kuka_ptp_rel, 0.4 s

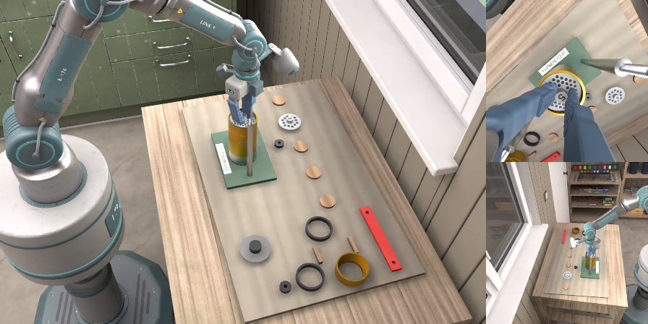R joints -18 28 101 0 51 62, 543 171 185, -1 0 -100, 69 72 -1, 19. Torso joints 200. Base. Camera 492 -837 1182, 3 64 -77, 100 -4 0

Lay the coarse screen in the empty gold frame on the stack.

PTP_REL {A1 0.37, A2 0.15, A3 1.66, A4 0.90, A5 -3.28, A6 -1.03}
GRIP(9.0)
